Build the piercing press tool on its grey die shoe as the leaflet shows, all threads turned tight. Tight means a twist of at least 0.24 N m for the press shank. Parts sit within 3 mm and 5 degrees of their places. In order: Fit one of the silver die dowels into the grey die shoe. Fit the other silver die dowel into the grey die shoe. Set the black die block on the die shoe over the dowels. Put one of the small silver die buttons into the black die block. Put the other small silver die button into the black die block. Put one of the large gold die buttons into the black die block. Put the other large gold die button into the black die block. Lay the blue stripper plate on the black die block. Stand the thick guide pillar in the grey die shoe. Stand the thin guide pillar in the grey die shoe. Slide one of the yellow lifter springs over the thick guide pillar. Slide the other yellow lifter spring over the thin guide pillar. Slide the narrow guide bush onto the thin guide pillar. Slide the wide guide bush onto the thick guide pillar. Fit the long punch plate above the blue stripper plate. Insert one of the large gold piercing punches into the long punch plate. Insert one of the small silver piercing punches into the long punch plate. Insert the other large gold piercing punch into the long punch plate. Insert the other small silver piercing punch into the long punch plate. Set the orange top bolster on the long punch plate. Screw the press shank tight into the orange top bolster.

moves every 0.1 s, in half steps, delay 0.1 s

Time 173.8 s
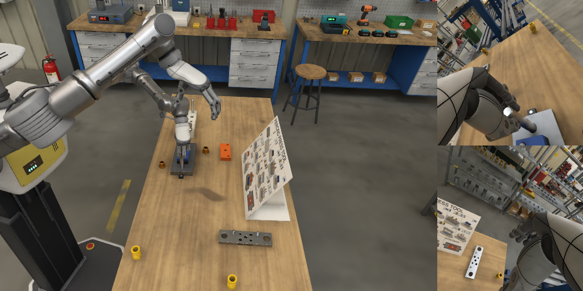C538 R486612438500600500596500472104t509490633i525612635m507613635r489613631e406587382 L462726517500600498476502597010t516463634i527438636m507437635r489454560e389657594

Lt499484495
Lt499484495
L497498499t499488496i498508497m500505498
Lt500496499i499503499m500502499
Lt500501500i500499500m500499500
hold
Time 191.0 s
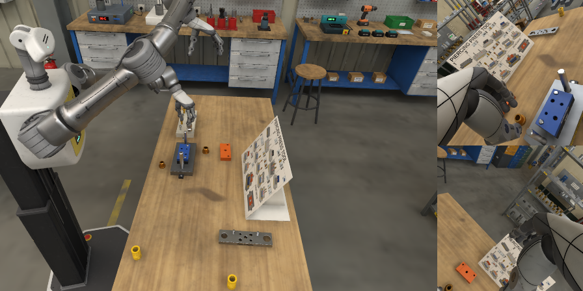C538 R488612545500600499598500521104t509490633i525612635m507613635r489613631e444587456 L464705555502600496416504554027t515471634i525428636m507427635r489456571e376677623

B495489456
B494487447
B493485438
B492484431
B491483426
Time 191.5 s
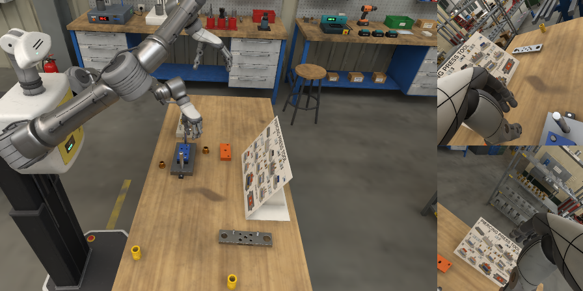C538 R497612503500600500600500501104t509490633i525612635m507613635r489613631e436587426 L476705519501600496429503570027t515471634i525428636m507427635r489456571e403677604

B490482423
B490481419
B490481419
B490481421
B491482426
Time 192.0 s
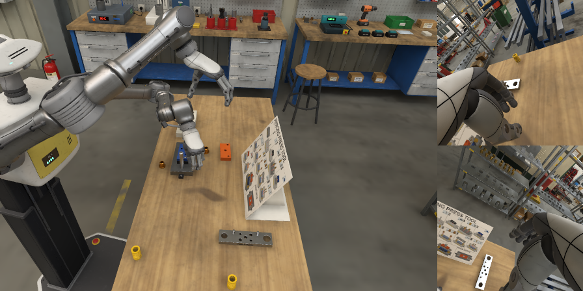C538 R493612444500600500596500472104t509490633i525612635m507613635r489613631e413587389 L478705465499600496452503588027t515471634i525428636m507427635r489456571e433676569

B492484431
B492485437
B493487446
B495489455
B496492465
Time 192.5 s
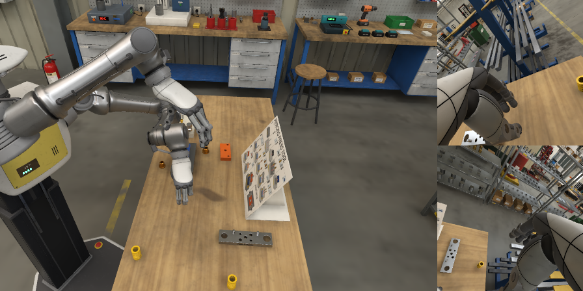C538 R480612403500600500588500452104t509490633i525612635m507613635r489613631e389587366 L469704427499600496473503596027t515471634i525428636m507427635r489456571e448676537

B497494476
B499497488
hold
hold
hold
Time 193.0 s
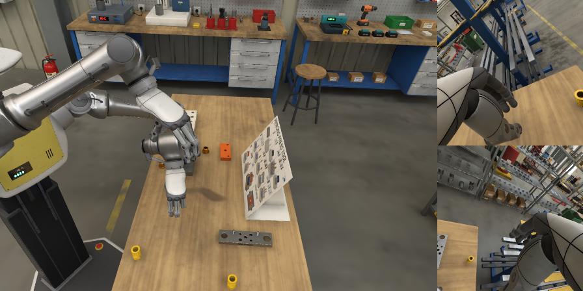C538 R476612395500600500585500448104t509490633i525612635m507613635r489613631e384587362 L466705419499600496477503597027t515471634i525428636m507427635r489456571e450676530

hold
hold
hold
hold
hold
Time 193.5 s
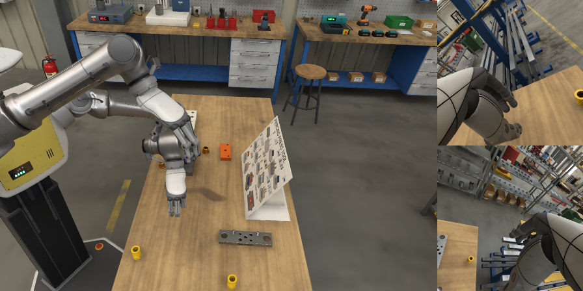C538 R476612394500600500585500448104t509490633i525612635m507613635r489613631e384587362 L466705419499600496477503597027t515471634i525428636m507427635r489456571e450677530

L487506495500504500500t500501500i500499500m500499500
L474518488500510500500t499504500i500495500m500495500
L453534476501518497500t499507500i500492500m500493500
L438546468501524497500m500494500
L427554464502528499500
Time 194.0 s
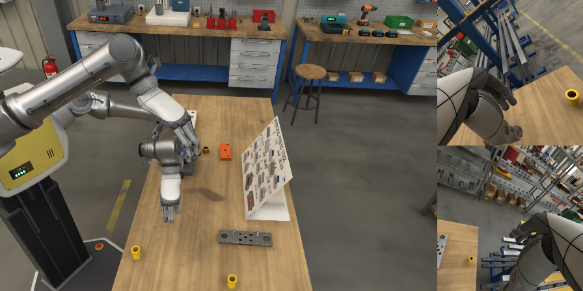C538 R476612395500600500585500448104t509490633i525612635m507613635r489613631e384587362 L458712415499600497489503599040t514477634i526421636m507421635r489456571e449681527

L424558463502530499500
L424558461502530499500
L424558461502530499500
L427556464502530499500
R495498498 L432552466502528499500
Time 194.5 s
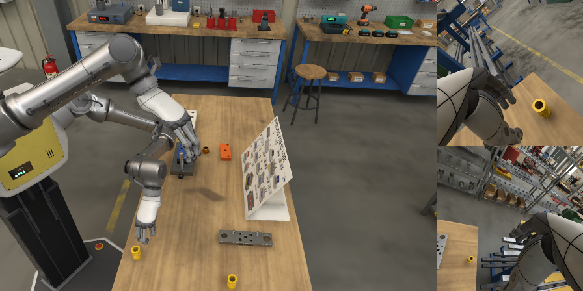C538 R476612395500600500585500448104t509490633i525612635m507613635r489613631e384587362 L439728405500600499517501599042t514478634i526420636m507420635r489456571e447692516

L448538474501520497500
L465524483500512500500
L481512493500506500500
hold
hold
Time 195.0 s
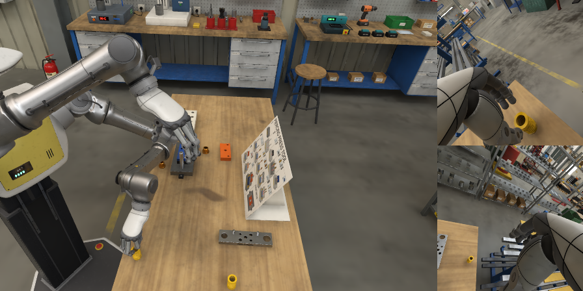C538 R476612395500600500585500448104t509490633i525612635m507613635r489613631e384587362 L431734401500600500527500596042t514478634i526420636m507420635r489456571e446696511

hold
L499506498
L500516496
L500528496
L499534498500500500500
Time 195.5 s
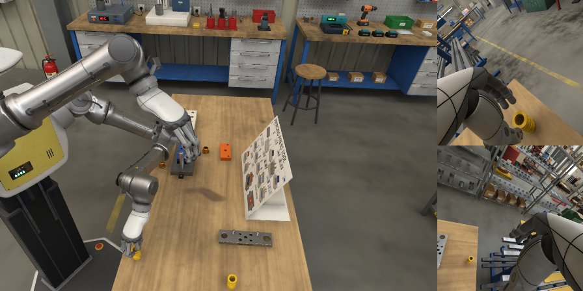C538 R476612394500600500585500448104t509490633i525612635m507613635r489613631e384587362 L431737401500600500527500596042t514478634i526420636m507420635r489456571e446697511

L498530501
L498522501
L497510499
L496502500
hold
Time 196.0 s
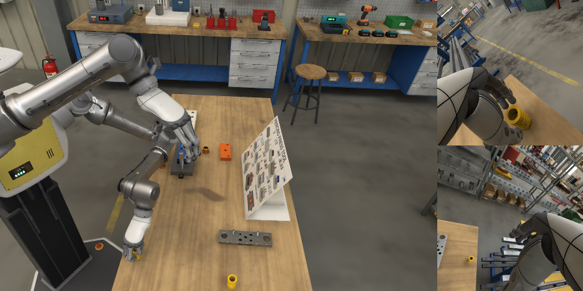C538 R476612395500600500585500448104t509490633i525612635m507613635r489613631e384587362 L432743401500600500527500596042t514478634i526420636m507420635r489456571e444700511

hold
Lt500498500i500503500m500502500
Lt501495500i500506500m500505500
Li500506500
Lt501496500i500506500m500505500
Lt500497500i500506499m500505500
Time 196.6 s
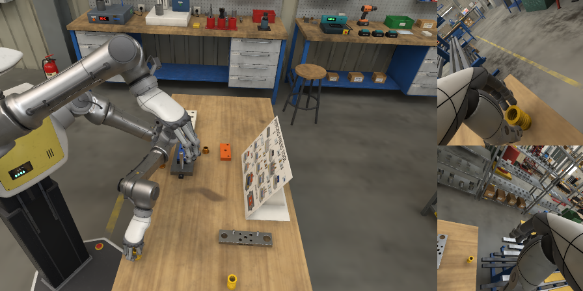C538 R476612395500600500585500448104t509490633i525612635m507613635r489613631e384587362 L432743401500600500527500596032t515474634i526425636m507425635r489456571e443700512

Lt500497501i500506500m500505500
Lt500497500i500506500m500505500
Lt500501500i500500499m500505500
Li500499499m500505500
Lt501492499i499505499m500501499
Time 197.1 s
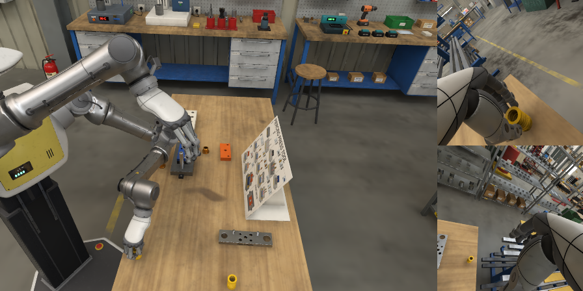C538 R476612394500600500585500448104t509490633i525612635m507613635r489613631e384587362 L432743401500600500527500596027t515474634i526430635m507431636r489456571e443700512

Lt502486497i499508499m500502498r500500497
Lt501490498i499505499m500500499
L497496499t501490498i499506499m500502499r500500497
L497484499t501489498i499507498m500503499r500500497
L500468504500502500500t501489498i499508498m500504499r500500497
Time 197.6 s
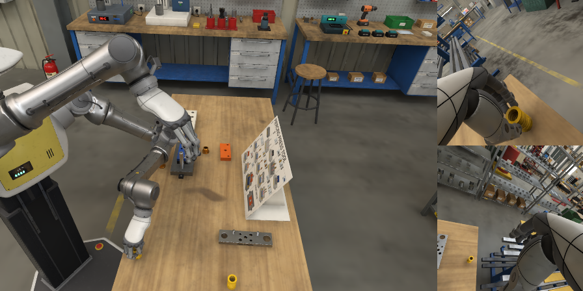C538 R476612395500600500585500448104t509490633i525612635m507613635r489613631e384587362 L432742401500600500527500596024t515471634i526430636m507431635r489456568e444699511

L504448527500508500500t501489498r500500497
L510434553500514500500t501488497r500499497
L516436574500518500500t501487496i499509497m499504498r500499497
L520450588501522502500t501485496m499505498r500499497
L523464598501526502500t501485496i498510497
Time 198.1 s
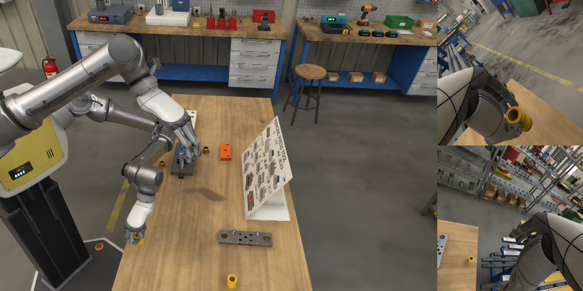C538 R476612395500600500585500448104t509490633i525612635m507613635r489613631e384587362 L435729413501600499538500593023t515471634i526431636m507432635r489455563e449684525

L524470600501526502500t501485496r500499498
L524474600501526502500t501485496
L524474600503528501500t501485496r500498499e483432570
L523476602503528501500t501485496
L523476602503526501500t501485496
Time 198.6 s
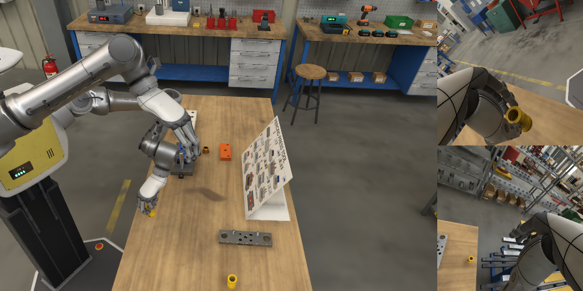C538 R476612394500600500585500448104t509490633i525612635m507613635r489613631e384587362 L442722440501600499559500581023t515471634i526431636m506432635r489453560e445664547

L525476601503526501500t501485496
L525474601503526501500t501485496
L525474601501526502500t501485496
L525476601501526502500t501485496
L525476601503528501500t501485496
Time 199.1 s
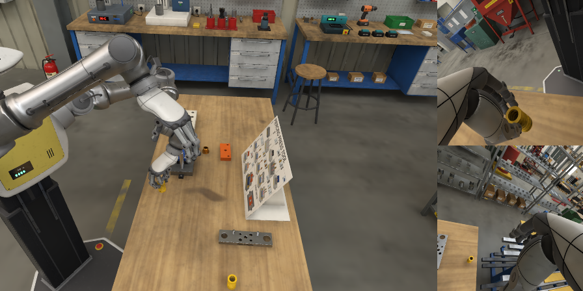C538 R476612395500600500585500448104t509490633i525612635m507613635r489613631e384587362 L449716467500600499576501564023t515471634i526431636m506432635r489453560e436647560

L523476602503528501500t500485496
L523476602503526501500t500485496
L525476601503526501500t500485496
L525476601503526501500t500485496i499511497
L523478602503526501500t500485496
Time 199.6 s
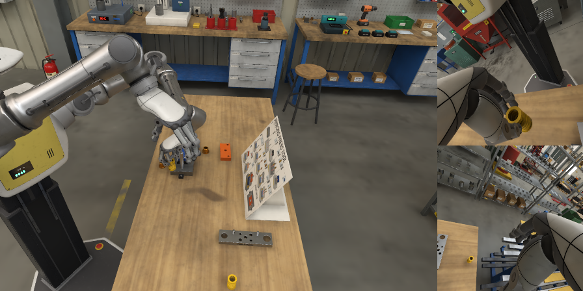C538 R476612395500600500585500448104t509490633i525612635m507613635r489613631e384587362 L456710494500600499590501544023t515471634i526431636m506432635r489453560e428633567

L523482602504526500500t500485496
L521488594504524498500t500485497
L513500569502518499500t500485497
L506510539503512501500t500485496
L502508517t500485496
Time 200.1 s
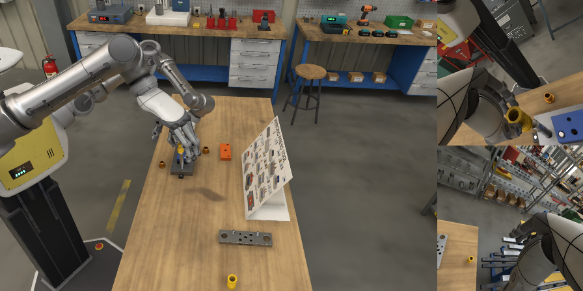C538 R476612395500600500585500448104t509490633i525612635m507613635r489613631e384587362 L461708516500600499597501525023t515471635i527431636m506432635r489453560e424626568

Lt500485496m500504499
Lt500485496
Lt500485496
Lt500485496
Lt500485496
